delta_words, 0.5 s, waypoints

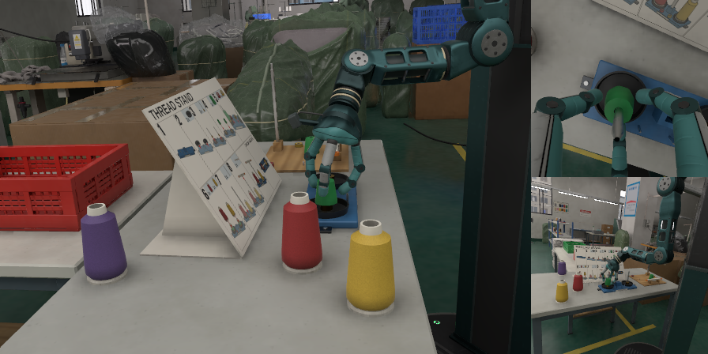R 104 335 981, -22 97 -7, 31 13 94, 50, tips 0 -34 152, 29 17 152, -29 17 152. Base. Camera 1145, -2 30 95, 100 6 0

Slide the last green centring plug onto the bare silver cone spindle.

R up 70 away 6 tipleft 1 open 7t500497500i503502500m497502500
